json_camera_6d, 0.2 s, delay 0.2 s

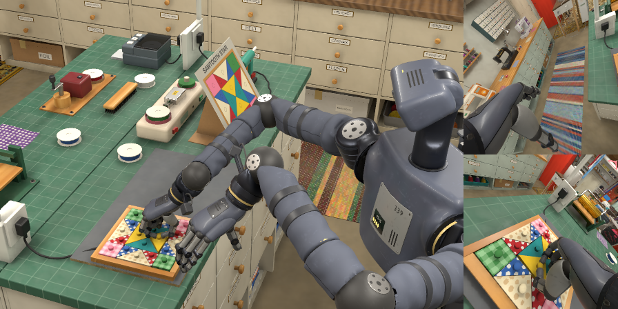R -196 224 1771, -1 83 56, -100 -1 0, 3, tips 18 34 106, 18 58 108, 7 45 63, -10 43 57, -22 42 51. L -44 195 1314, -1 83 56, 94 -19 30, 96, tips 15 12 123, 21 -106 124, 4 -106 125, -13 -107 122, -28 -104 102. Camera 2064, 1 -83 -56
{"right": {"position": [-0.196, 0.224, 1.771], "rotation": [-0.006, 0.558, -0.830, -1.000, -0.009, 0.001], "gripper": 0.003, "thumb": [0.018, 0.034, 0.106], "index": [0.018, 0.058, 0.108], "middle": [0.007, 0.045, 0.063], "ring": [-0.010, 0.043, 0.057], "little": [-0.022, 0.042, 0.051]}, "left": {"position": [-0.044, 0.195, 1.314], "rotation": [-0.353, -0.523, 0.776, 0.935, -0.189, 0.298], "gripper": 0.096, "thumb": [0.015, 0.012, 0.123], "index": [0.021, -0.106, 0.124], "middle": [0.004, -0.106, 0.125], "ring": [-0.013, -0.107, 0.122], "little": [-0.028, -0.104, 0.102]}}

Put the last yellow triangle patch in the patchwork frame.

{"right": {"position": [-0.196, 0.230, 1.776], "rotation": [-0.007, 0.558, -0.830, -1.000, -0.010, 0.002], "gripper": 0.000, "thumb": [0.018, 0.036, 0.105], "index": [0.019, 0.053, 0.106], "middle": [0.007, 0.045, 0.064], "ring": [-0.010, 0.043, 0.057], "little": [-0.022, 0.042, 0.052]}, "left": {"position": [-0.044, 0.195, 1.314], "rotation": [-0.354, -0.523, 0.775, 0.935, -0.189, 0.299], "gripper": 0.096, "thumb": [0.015, 0.012, 0.123], "index": [0.021, -0.106, 0.124], "middle": [0.004, -0.106, 0.125], "ring": [-0.013, -0.107, 0.122], "little": [-0.028, -0.104, 0.102]}}
